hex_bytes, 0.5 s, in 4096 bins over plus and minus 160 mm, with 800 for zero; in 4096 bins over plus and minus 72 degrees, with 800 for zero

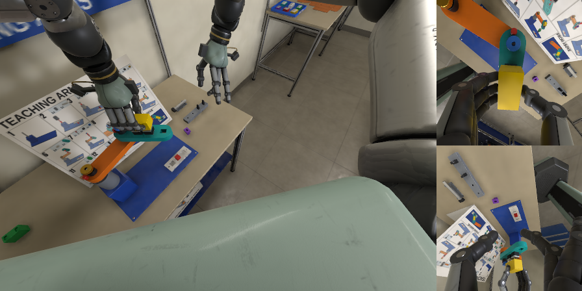R -46 368 458, -32 92 -23, 59 0 -81, 39, tips 0 -29 145, 23 102 129, 0 28 147, -23 102 129. L -253 366 307, 0 100 -2, -3 2 100, 32, tips 0 26 144, 23 -24 146, 0 -24 146, -23 -24 146. Base. Camera 1483, 0 86 50, 100 0 0

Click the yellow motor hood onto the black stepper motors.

800800800800800800B0D8008008008008008008008008008008008008017F98C3800800800DCB800800800800800800800800800800800800800800800
